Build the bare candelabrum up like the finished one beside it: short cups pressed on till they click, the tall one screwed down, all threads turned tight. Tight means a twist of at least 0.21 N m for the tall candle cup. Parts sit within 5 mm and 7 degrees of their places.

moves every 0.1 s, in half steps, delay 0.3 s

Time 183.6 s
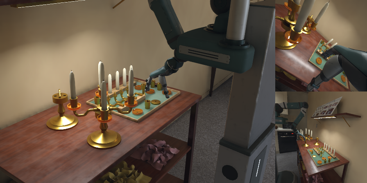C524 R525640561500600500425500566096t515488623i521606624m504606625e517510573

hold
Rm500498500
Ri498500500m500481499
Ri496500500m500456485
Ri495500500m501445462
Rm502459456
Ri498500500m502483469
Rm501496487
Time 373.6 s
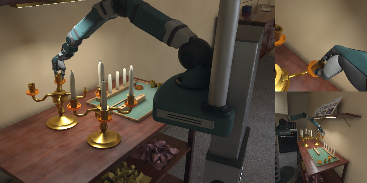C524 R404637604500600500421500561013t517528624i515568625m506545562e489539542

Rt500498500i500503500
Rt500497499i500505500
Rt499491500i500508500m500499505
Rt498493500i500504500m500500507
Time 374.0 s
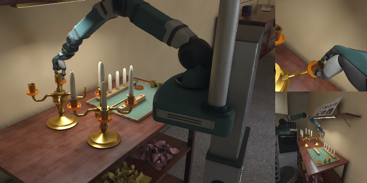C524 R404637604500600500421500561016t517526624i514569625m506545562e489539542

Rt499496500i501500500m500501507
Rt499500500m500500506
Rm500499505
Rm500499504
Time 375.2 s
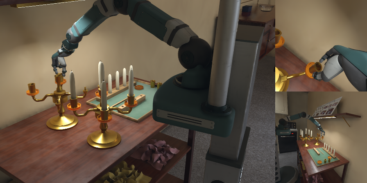C524 R404632604500600500421500561025t515519624i516574625m506544574e490537542

R568424443514484497500
R577424437515480495500
R581426435515478493500
R580426433512478489500
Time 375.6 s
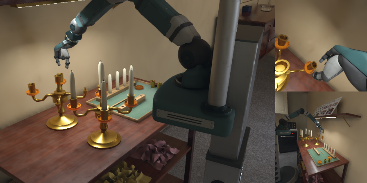C524 R413616596500600507416496555025t515519624i516574625m506544574e499519534

R580428433511476485500
R580430433509476484500
R578436433507478484500
R573446438505480485500
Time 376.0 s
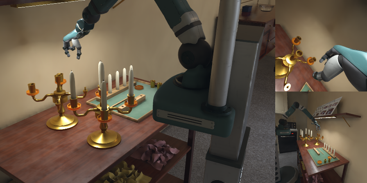C524 R430600582504598518408496540025t515519624i516574625m506544574e516501520

R561464449504486489500
R544482465501492494500
R523494481
hold
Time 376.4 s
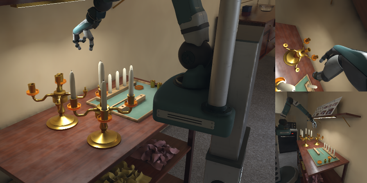C524 R444590571510597524404503528025t515519624i516574625m506544574e528494510

hold
hold
B500500502
B499500507
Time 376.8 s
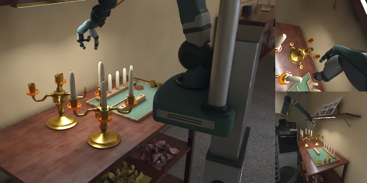C524 R449588567511596524403504526025t515519624i516574625m506544574e534492506

B498500516
B496500525
B495500533
B494500541
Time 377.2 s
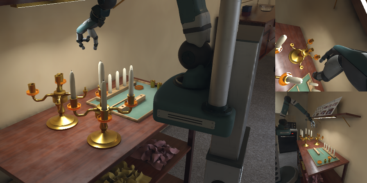C524 R448589565511596524403504525025t515519624i516574625m506544574e534492506

R500500498 B494500548
B492500555
B491500561
B490499567
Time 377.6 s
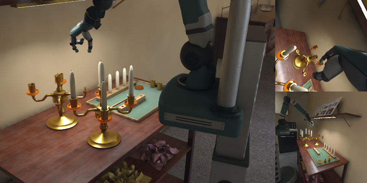C524 R441588549508596525401504513025t515519624i516574625m506544574e535492501

B490499572
B489499576
B489499579
B489499581
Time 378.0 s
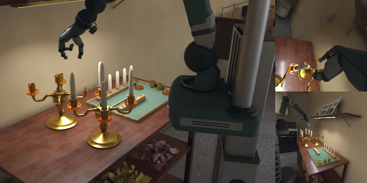C524 R436588523502596526400504493025t515519624i516574625m506544574e537492494

R500500498 B488499584
B488499585
B488499585
B488499584
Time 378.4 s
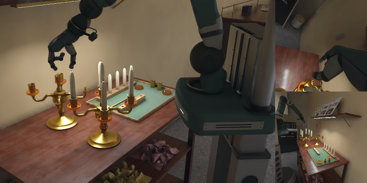C524 R436589490496596526405504470025t515519624i516574625m506544574e541492485

B488499582
B488499580
B489499578
B490499574
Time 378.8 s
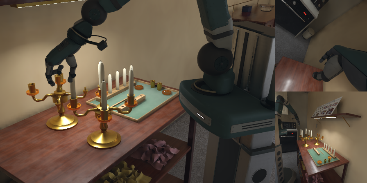C524 R443589460491596525414504450025t515519624i516574625m506544574e545492480

B490499568
R498500500 B491499562
B492499556
B493499550
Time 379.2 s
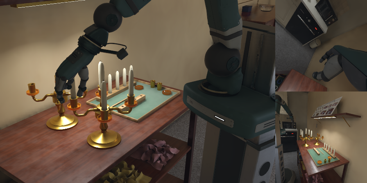C524 R458589429485596521429504430025t515519624i516574625m506544574e554492473

B494500542
R500500502 B495500534
B496500527
B497500520
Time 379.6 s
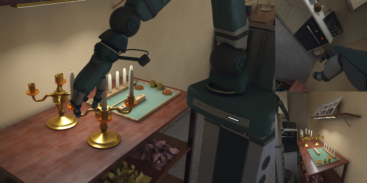C524 R471588413482596519440504420025t515519624i516574625m506544574e559492470

B499500511
R498500500 B498500503
B494500500
B487500499
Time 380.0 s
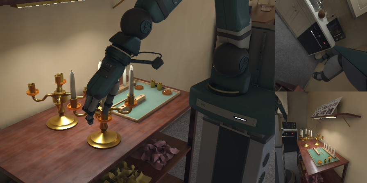C524 R477588407480596518445504416025t515519624i516574625m506544574e561492470

R503498504500500500500 B480500499
B473500499
B466500499
B459500500
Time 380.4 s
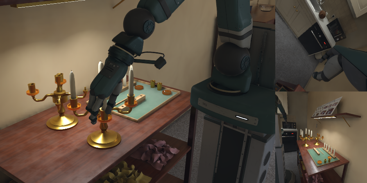C524 R480589411481596518445505416025t515519624i516574625m506544574e565492473

R502498502 B454500500
B449500500
B443500499
B438500499
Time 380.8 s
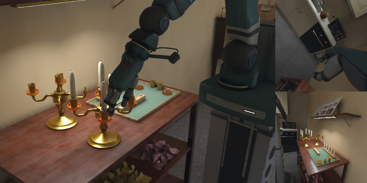C524 R492588423481596518445505416025t515519624i516574625m506544574e576492485

B434500500
B432500500
B430500500
B428500500
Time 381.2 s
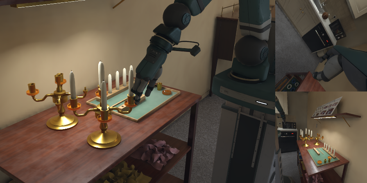C524 R509588442481596518445505416025t515519624i516574625m506544574e594492504

B426500500
B426500499
B426500499
B428500500
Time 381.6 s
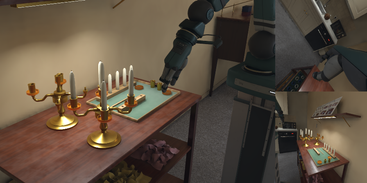C524 R531588464481596518445505416025t515519624i516574625m506544574e615492526

B429500500
B431500500
B435500500
B439500500
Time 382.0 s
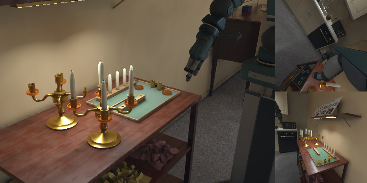C524 R552588486481596518445505417025t515519624i516574625m506544574e636492548

B444500500
B448500500
B454500500
B460500500
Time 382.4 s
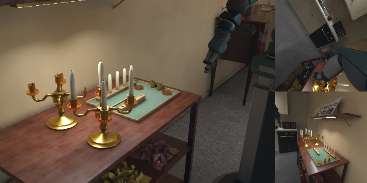C524 R568588503481596518445504417025t515519624i516574625m506544574e651492563

B467500500
B473500500
B480500500
B487500500
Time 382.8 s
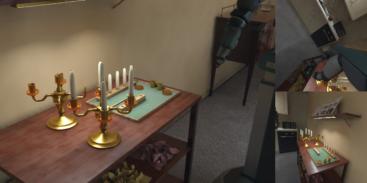C524 R583588518480596518445504417025t515519624i516574625m506544574e667492580

hold
B501500496
B504500489
B506500480
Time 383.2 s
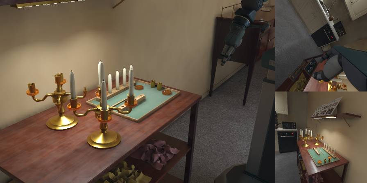C524 R587588523480596518445504417025t515519624i516574625m506544574e671492584

B509500471
R498500500 B511500463
B514499455
R498500502 B516499448
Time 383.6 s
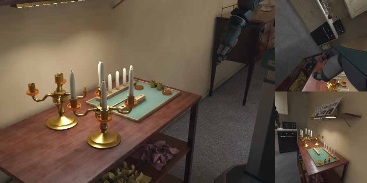C524 R581588527481596519441504420025t515519624i516574625m506544574e668492584

B518499442
B520499436
B522499430
B523498426
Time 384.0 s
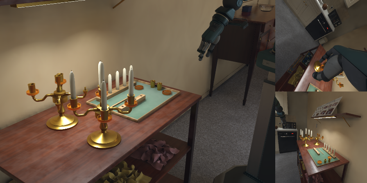C524 R565588541485596522429505429025t515519624i516574625m506544574e660492585

B524498422
R498500502 B525498419
B525498418
B526498416
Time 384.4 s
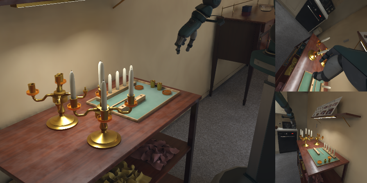C524 R546588565490596525416505447025t515519624i516574625m506544574e649492587

R500500502 B526498416
B525498417
B525498418
B524498422
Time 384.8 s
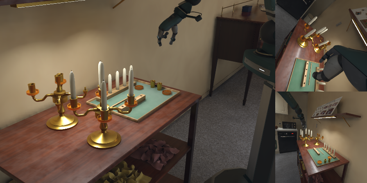C524 R532588597496596526405505469025t515519624i516574625m506544574e637492593

B523498426
B522498430
B520498436
B518498441
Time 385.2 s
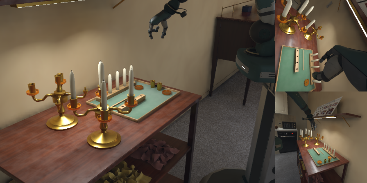C524 R526589630503596527400505492025t515519624i516574625m506544574e627492601

B516499448
R502500500 B514499455
B512499462
R500500498 B509499470
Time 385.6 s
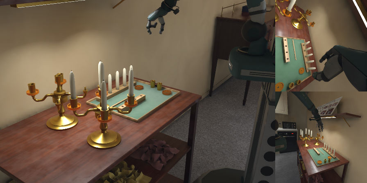C524 R527589652507596526400505508025t515519624i516574625m506544574e622492606

B506499478
B504499487
R502498498
hold
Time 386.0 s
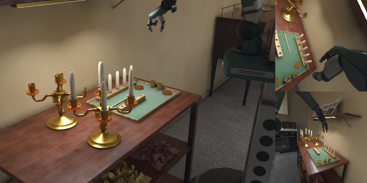C524 R528589666509596525402505518025t515519624i516574625m506544574e619492612

hold
hold
hold
hold
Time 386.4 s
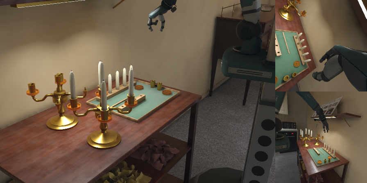C524 R529588668510596525402505520025t515519624i516574625m506544574e618492613

hold
R495522503t500491500i500509500 B500500500
R486548509t500489500i500511500
R475578515502496500500
R468598521506494501500
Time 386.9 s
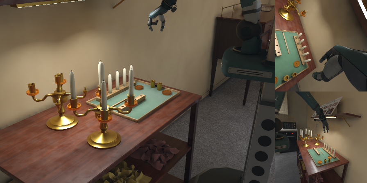C524 R529588668510596525402505520025t515519624i516574625m506544574e618492613

R466610521507494503500
R464616522507492503500
R464618522509492502500
R464618522509492502500
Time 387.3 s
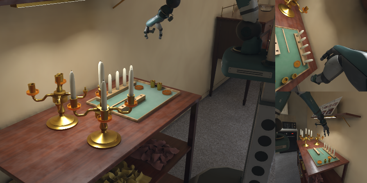C524 R524603671509596527402504518040t515509624i515585625m506544574e607496619

R464616522509492502500
R465618519509492502500
R465620519509492502500
R467620517509492502500
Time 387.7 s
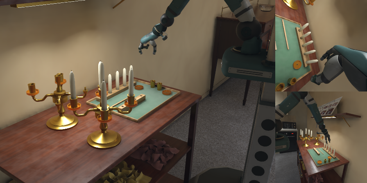C524 R517628676507594532401503513041t515508624i515585625m506544574e590508630

R472614514509492502500
R480604510507494503500
R485582507505496503500
R493558504
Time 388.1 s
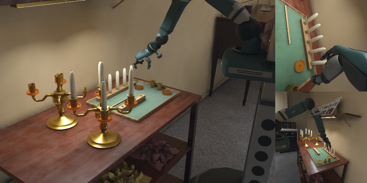C524 R509656681504592538400502507041t515508624i515585625m506544574e572532641

R496530501
hold
R500500498
hold
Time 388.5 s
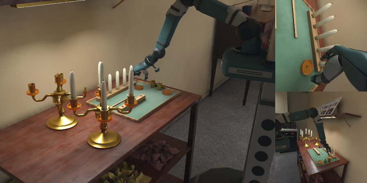C524 R506671683502591541400500505041t515508624i515585625m506544574e567543643

R500502500
R500516500
R500532502
R498538502
R498538500
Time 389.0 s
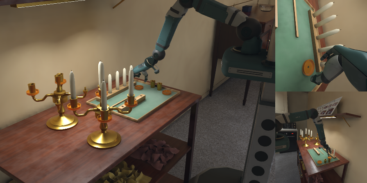C524 R506673683502591541400500505041t515508624i515585625m506544574e567545644

R500532500
R500524500
R502514500
hold
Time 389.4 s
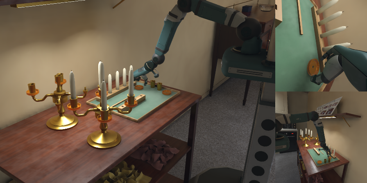C524 R506680683502591541400500505041t515508624i515585625m506544574e565550645

hold
Rt500506500i500495500
hold
Rt500506500i500495500
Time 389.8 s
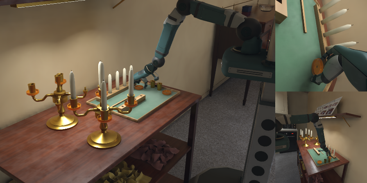C524 R506683683502591541400500505041t515508624i515585625m506544574e564553645

Rt500499500i500499500
Rt500504500i500494500m500500499
Rt501510499i501489499m500500497
Rt501514499i501487499
Rm500500497
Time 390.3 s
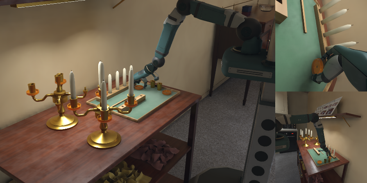C524 R506683683502591541400500505036t515512624i515581625m506544574e564553645

Rt501515498i501487498m500500497
Ri501486498m500500497
Rm500500497
R500498500m500500497
R500480498
R498460492500498500500m500500497
R494440469500494500500
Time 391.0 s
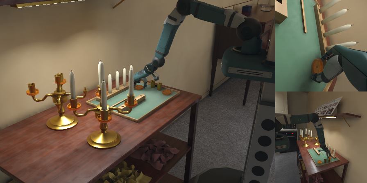C524 R506683683502591541400500505033t515514624i516580625m506544568e564553645

R486430444500490500500
R477424419500486500500m500501498
R472426404498482502500
R467428397498482502500
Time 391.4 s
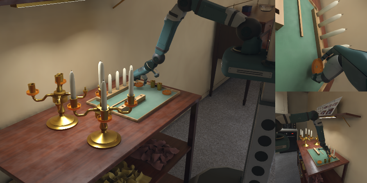C524 R505674678501591541400500502033t515514624i516580625m506544564e566542640

R460430394498480500500
R455434391498480500500
R453438391498480500500
R447440392498480502500
